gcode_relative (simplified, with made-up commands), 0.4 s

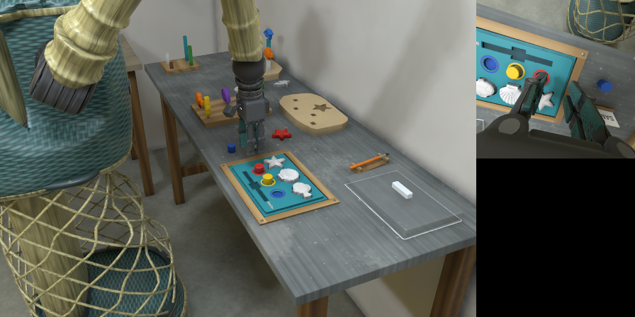R 513 -180 862, 1 0 -100, -15 99 0, 41. Base. Camera 262 -1276 1497, 16 84 -52, 98 -21 -4

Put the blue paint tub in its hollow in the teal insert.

G91 G1 X-28.6 Y82.2 Z4.5 A-0.4 B-0.2 C-4.0 S41.2
